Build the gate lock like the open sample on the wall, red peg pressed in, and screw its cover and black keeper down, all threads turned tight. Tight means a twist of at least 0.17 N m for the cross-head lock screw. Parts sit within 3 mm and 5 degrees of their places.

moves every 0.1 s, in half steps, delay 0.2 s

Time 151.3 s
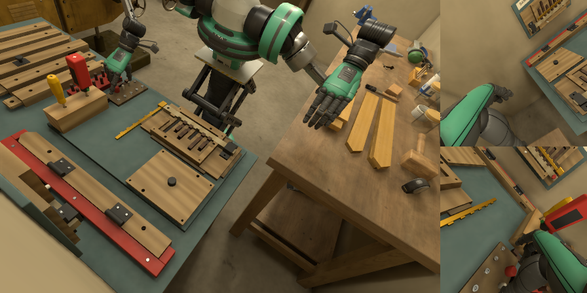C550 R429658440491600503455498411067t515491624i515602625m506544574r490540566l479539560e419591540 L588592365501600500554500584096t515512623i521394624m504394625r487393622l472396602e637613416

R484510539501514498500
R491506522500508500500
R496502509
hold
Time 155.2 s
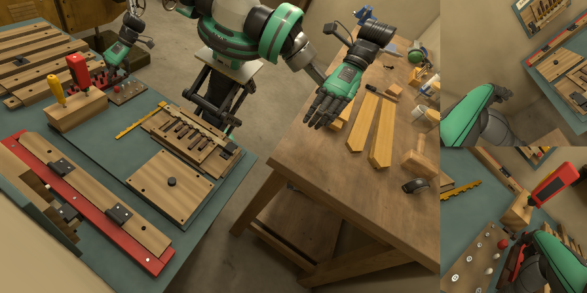C550 R426658449493600504445499417059t515496625i515595626m506545563r490543556l478542551e423588548 L587592365501600500554500584096t515512623i521394624m504394625r487393622l472396602e637613416

R545466443
R554478433e467520408
R556494432e472520395
R555514434e480524396
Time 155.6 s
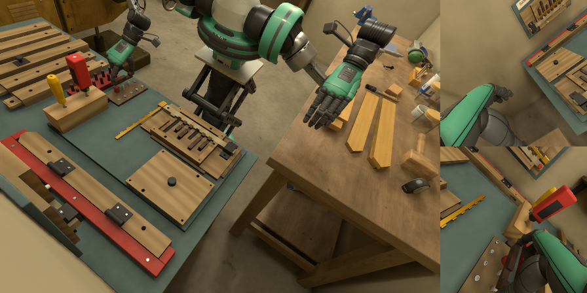C550 R435651438493600504445499417059t515496625i515595626m506545563r490543556l478542551e417592534 L588592365501600500554500584096t515512623i521394624m504394625r487393622l472396602e637613416

R551534441
R537550457
R524560473501500498500
R514556486
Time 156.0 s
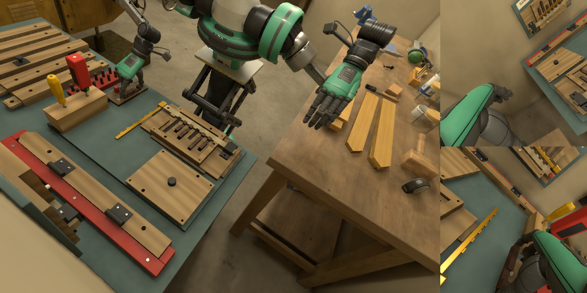C550 R446658425493600504445500417059t515497625i515595626m506545563r490543556l478542551e414598514 L588593365501600500554500584096t515512623i521394624m504394625r487393622l472396602e637613416

R507542494499500497500
R503526499
R500512500t502511501i500489501
R500504500
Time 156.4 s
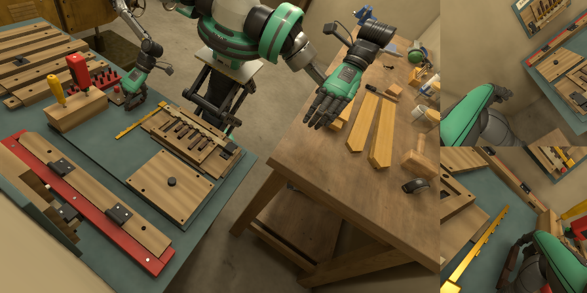C550 R448668423495600504445501417059t515497625i515595626m506545563r490543556l478542551e415603510 L588592365501600500554500584096t515512623i521394624m504394625r487393622l472396602e637613416

R500500500
hold
Rt499511502
Rt499508501i500492501
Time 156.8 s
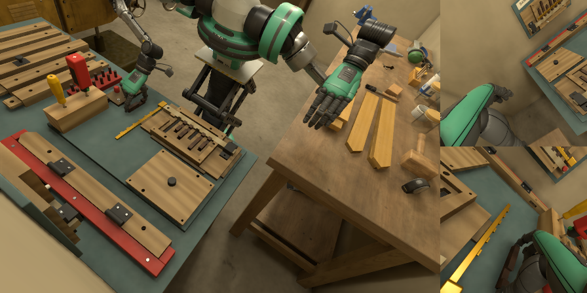C550 R448668423495600504445501417058t517497625i515595626m506545563r490543556l478542551e415603510 L588592365501600500554500584096t515512623i521394624m504394625r487393622l472396602e637613416

Rt500503500i500497500
Rt501500500i500501500
Rt501499500i500501500
Rt500498500i500502500
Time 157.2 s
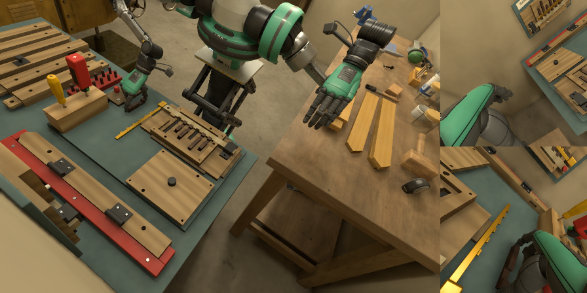C550 R448668423495600504445501417060t516496624i515596625m506545563r490543556l478542551e415603511 L588592365501600500554500584096t515512623i521394624m504394625r487393622l472396602e637613416

Rt500498500i500502500
Rt500498500
Rt499499500i500502500m500499505r500500503l500500502
Ri500502500m500498507r500498506l501498505
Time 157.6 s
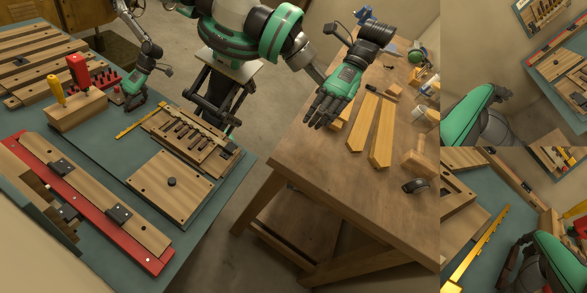C550 R448668423495600504445501417064t517493624i515599625m506545563r490543556l478542551e415603511 L588592365501600500554500584096t515512623i521394624m504394625r487393622l472396602e637613416

Rm500498507r500496505l500499503
Rm500500506r500498505l501498505
Rm500501504r500501503
R500498500m500501503r500501503
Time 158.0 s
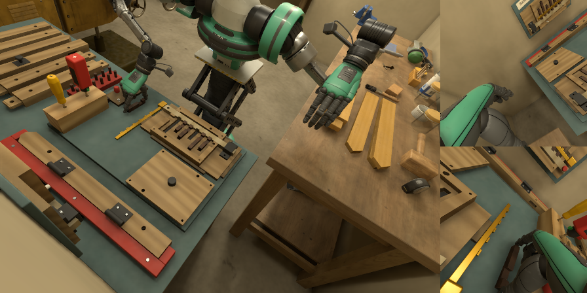C550 R448668423495600504445501417065t516492624i515601625m506543571r490540562l478540556e415603511 L588592365501600500554500584096t515512623i521394624m504394625r487393622l472396602e637613416

R500488500r500500502l500500502
R500476500
R500466500r500499501e496482498
R500464500
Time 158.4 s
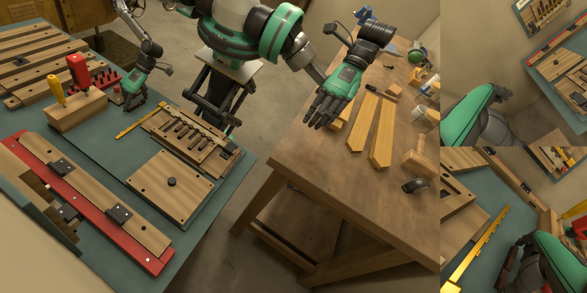C550 R448666423495600504445501417065t516492624i515601625m506544574r490541565l478539559e415602511 L588592365501600500554500584096t515512623i521394624m504394625r487393622l472396602e637613416

R500476500
hold
hold
hold
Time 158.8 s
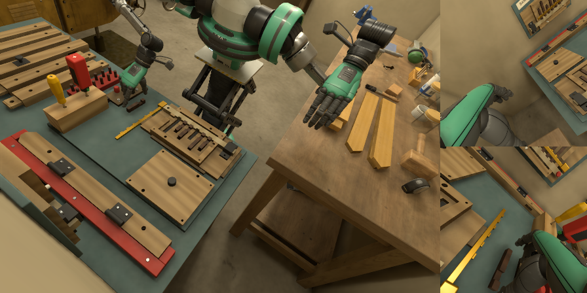C550 R448661423495600504445501417065t516492624i515601625m506544574r490540566l478539560e414600511 L588592365501600500554500584096t515512623i521394624m504394625r487393622l472396602e637613416

R500500500500492500500t499506500i500495500
R502500501500484500500t499511500i500489500
R501498503499474497500t499511500i500489500
R501498503497466497500t500510500i500489500
R499498502497464497500t500511500i500488500
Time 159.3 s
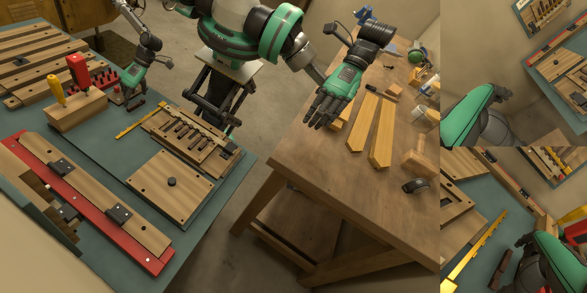C550 R448661423495600504452501412052t515501625i515592625m506544574r490540566l478539560e414599514 L588592365501600500554500584096t515512623i521394624m504394625r487393622l472396602e637613416

R501500503500464496500t500511500i500489500
R501500503500464496500t500510500i500489500
R499500502499464497500t500509500i500488500
R499498502499466497500t500509500i500492500
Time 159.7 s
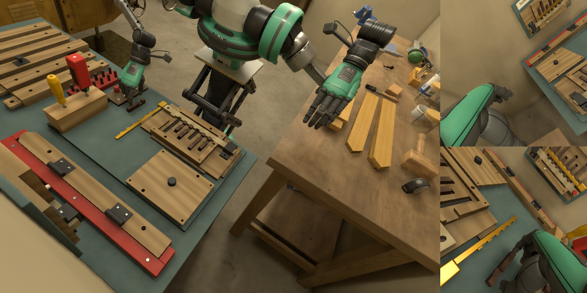C550 R448661423496600502478501403032t515514625i515578626m506544574r490540566l478539560e414596521 L588592365501600500554500584096t515512623i521394624m504394625r487393622l472396602e637613416

R501498503500466496500t500510500i500494500
R499500502500464496500t501505499i501492499
R500500500500464496500t502522493i504474491m500500498r500501498l501500498
R500500500500464496500t500501500i500498500m500500501r500501500l501500500
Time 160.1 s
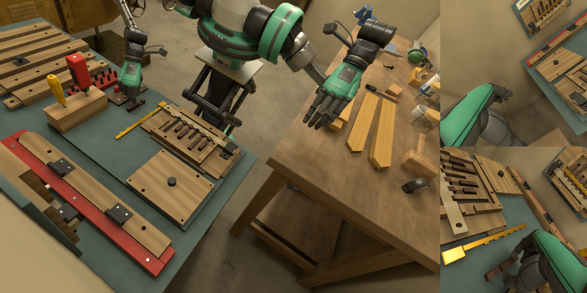C550 R448660424498600501504501400016t515525625i515568626m506544574r490540566l478539560e415595524 L588592365501600500554500584096t515512623i521394624m504394625r487393622l472396602e637613416

R499498502500464496500t501514496i502490496m500500499r500500499l500500499e499488497
R499498502499464497500t499492503i498514504m500500501r500500501l500500501
R500498500501464498500
R501500503502464496500i498511503r500500501
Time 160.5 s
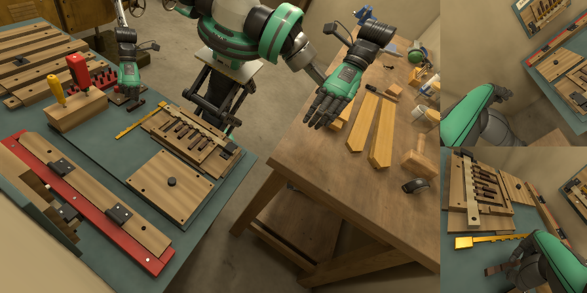C550 R448660424501600500531500405000t516538622i517553622m506544573r490541565l479539559e414593524 L588592365501600500554500584096t515512623i521394624m504394625r487393622l472396602e637613416

R500498500502464496500
R500500500502464496500t500498500
R501500503502462496500t500499500
R502498501502462496500
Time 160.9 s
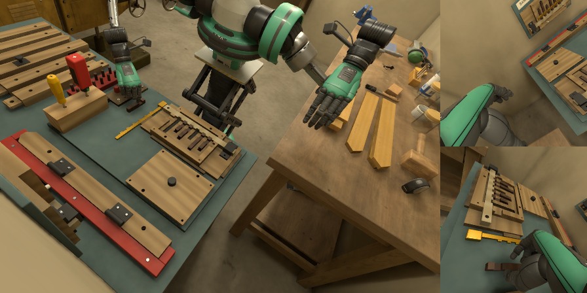C550 R448660424502600502555500417011t515529625i515565625m507544574r490540566l479539560e414594521 L588592365501600500554500584096t515512623i521394624m504394625r487393622l472396602e637613416

R500498500501464498500
R500498500501470498500
R502500501503476499500
R502500501503482499500
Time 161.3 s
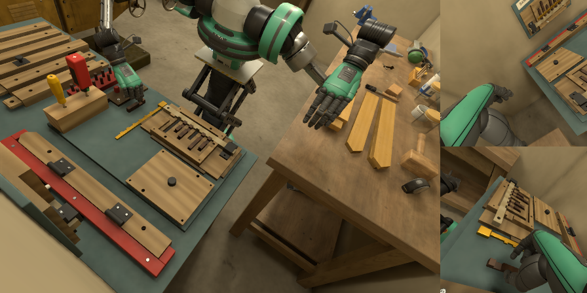C550 R449660424504600504576499435012t515528625i515565625m507544574r490540566l479539560e414595516 L588592365501600500554500584096t515512623i521394624m504394625r487393622l472396602e637613416

R499500502501488498500
R499500502500494500500
R500500500500498500500
hold
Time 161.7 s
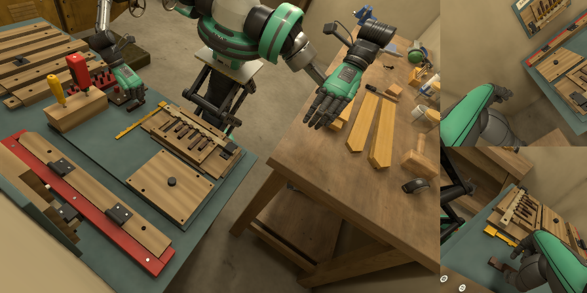C550 R449660424504600505583499445012t515528625i515565625m507544574r490540566l479539560e414596513 L588592365501600500554500584096t515512623i521394624m504394625r487393622l472396602e637613416

hold
R502512501500502500500
R502526501499504502500e500500500
R502530501499504502500
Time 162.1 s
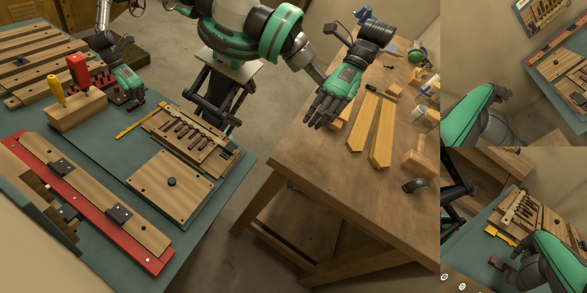C550 R449660424504600505583499445012t515528625i515565625m507544574r490540566l479539560e414597513 L588592365501600500554500584096t515512623i521394624m504394625r487393622l472396602e637613416

R500526500
R500520500500502500500
R500510500
R500504500
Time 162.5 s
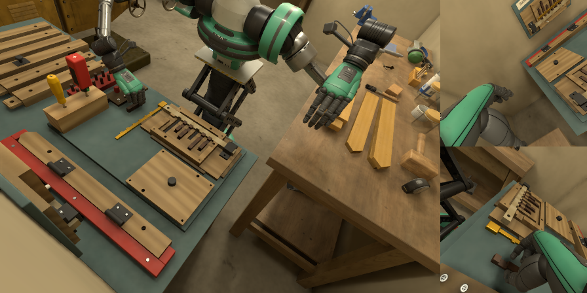C550 R449667424504600505582500443012t515528625i515565625m507544574r490540566l479539560e414598513 L588592365501600500554500584096t515512623i521394624m504394625r487393622l472396602e637613416

hold
hold
Rt500504500i500497500
Rt500506500i500495500
Ri500495500
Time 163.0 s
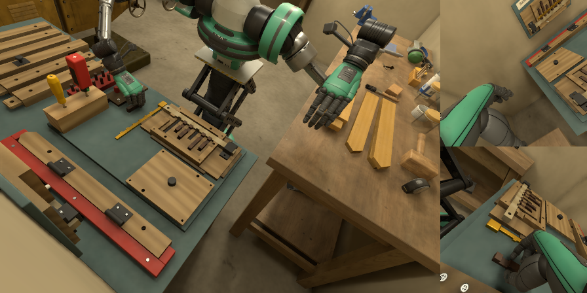C550 R449668424504600505582500442012t515528625i515565625m507544574r490540566l479539560e414598513 L588592365501600500554500584096t515512623i521394624m504394625r487393622l472396602e637613416

Rt500505500i501495500
Rt500505500i501495500
Rt500502499i500498499
Rt501506498i501494498m500500499r500500499l500500499
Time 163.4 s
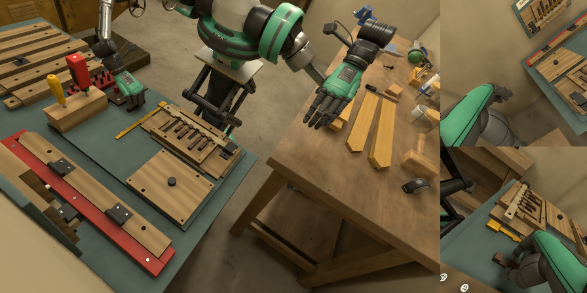C550 R449668424504600505582500443004t515533625i516560626m507544574r490540566l479539560e414598513 L588592365501600500554500584096t515512623i521394624m504394625r487393622l472396602e637613416

Rt501510496i501490496m500500497r500500497l500500497
Rt501512496i502489496
Ri502488496m500500497r500500497l501500497
Rm500500497r500500497
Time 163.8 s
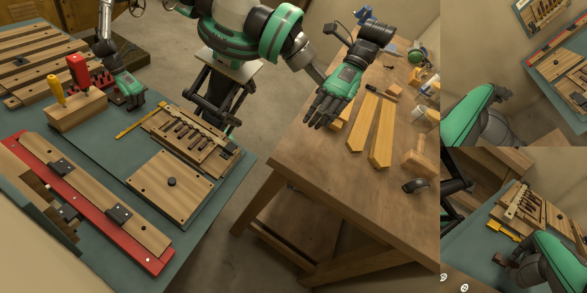C550 R449668424504600505582500442002t515535624i516559625m507544572r490540564l479539558e414598513 L588592365501600500554500584096t515512623i521394624m504394625r487393622l472396602e637613416

Rm500500497r500500497l501501498
Rm500500497r500500497l500501498
hold
Rm500500497r500501497l500500498
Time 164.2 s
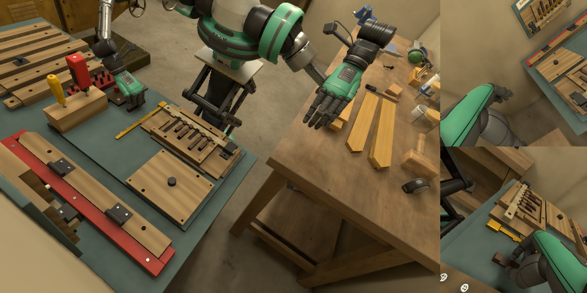C550 R449668424504600505582500442002t515535624i516559625m507544568r490540560l479540554e414598513 L588592365501600500554500584096t515512623i521394624m504394625r487393622l472396602e637613416

R502492501
R502484501m500500497l500501498
R500476500m500500497r499501499
R498472499
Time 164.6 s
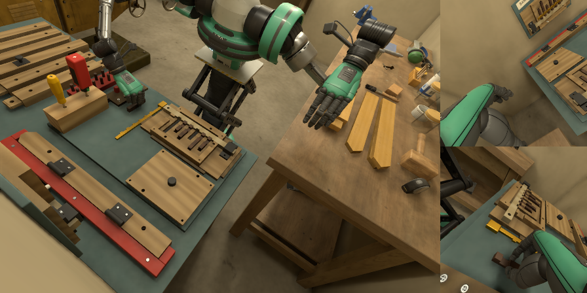C550 R449665424504600505582500442002t515535624i516559625m507544564r490541557l479541552e414597513 L588592365501600500554500584096t515512623i521394624m504394625r487393622l472396602e637613416

R498468499
R500470500m500501499r500501499
R500482500
hold
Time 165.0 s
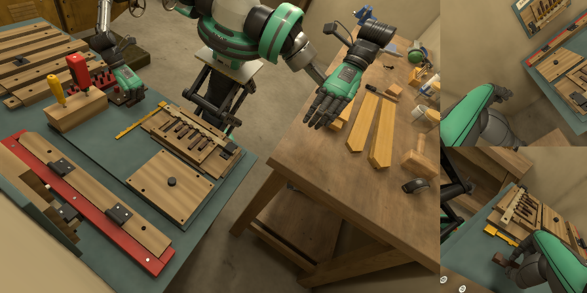C550 R449660424504600505582500442002t515535624i516559625m507544563r490542557l478541551e414595514 L588592365501600500554500584096t515512623i521394624m504394625r487393622l472396602e637613416

hold
hold
R520490489501496498500
R542482476501494498500
R565482462e502496449
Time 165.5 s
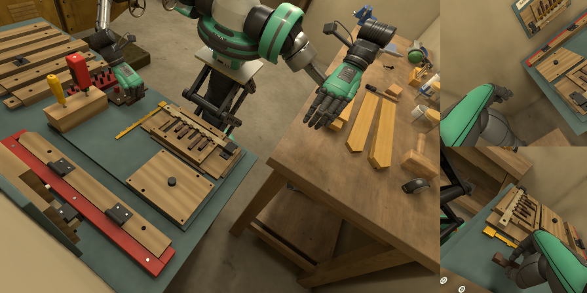C550 R449659424504600505582500443002t515535624i516559625m507545562r490542556l478541551e414595513 L587592365501600500554500584096t515512623i521394624m504394625r487393622l472396602e637613416

R583488450e505498435
R593494448e510498424
R592498450
R588500450
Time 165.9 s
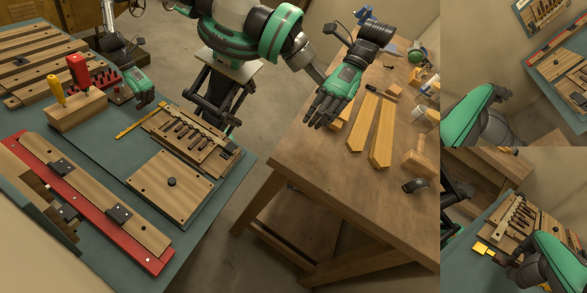C550 R465656415504600505583499445002t515535624i516559625m507545562r490542556l478541551e415595499 L588592365501600500554500584096t515512623i521394624m504394625r487393622l472396602e637613416

R583498452
R568500461
R549502471496500498500
R526508485
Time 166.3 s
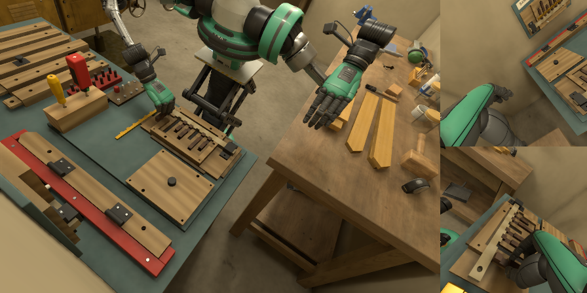C550 R484656404504600506583500445002t515535624i516559625m507545562r490542556l478541551e420596483 L588592365501600500554500584096t515512623i521394624m504394625r487393622l472396602e637613416

R507512494e502498494
R500510500e501496498
hold
hold
